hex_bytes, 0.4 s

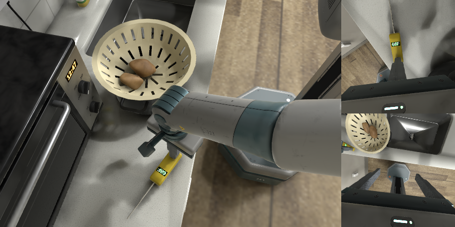R 150 311 674, 0 100 0, 23 0 97, 128. L 8 697 243, 1 100 0, -81 1 58, 0. Camera 730, 0 88 47, 100 0 0

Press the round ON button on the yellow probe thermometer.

8007FE8008008007FF0008027F87798008007FFAFF
